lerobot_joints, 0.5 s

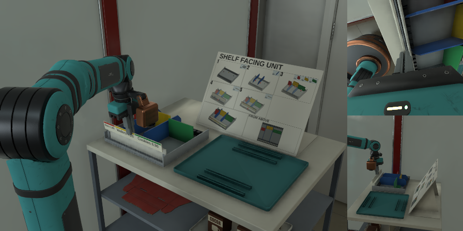R joints -39 -9 112 -4 71 125, 472 314 92, 12 1 -99, 99 10 12, 2. Camera -187 -601 658, 62 66 -42, 72 -69 -2
{"j1.pos": -39.2, "j2.pos": -9.3, "j3.pos": 112.2, "j4.pos": -4.3, "j5.pos": 71.4, "j6.pos": 124.5, "grip.pos": 2}

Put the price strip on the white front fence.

{"j1.pos": -39.2, "j2.pos": -9.2, "j3.pos": 112.8, "j4.pos": -4.3, "j5.pos": 70.7, "j6.pos": 124.6, "grip.pos": 0}
